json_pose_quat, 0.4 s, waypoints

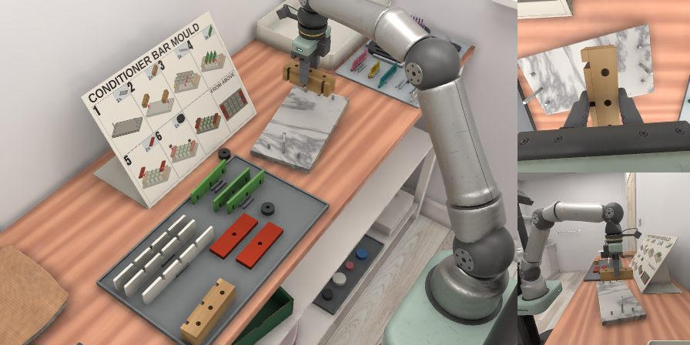R 596 -205 151, 0 0 -100, 5 -100 0, 37. Camera -25 836 1062, 41 -55 -72, -80 -60 0
{"arm": {"position": [0.596, -0.205, 0.151], "rotation": [0.002, -1.000, -0.023, 0.001], "gripper": 0.037}}

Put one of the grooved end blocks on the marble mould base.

{"arm": {"position": [0.609, -0.282, 0.138], "rotation": [0.000, -0.995, -0.101, 0.000], "gripper": 0.000}}
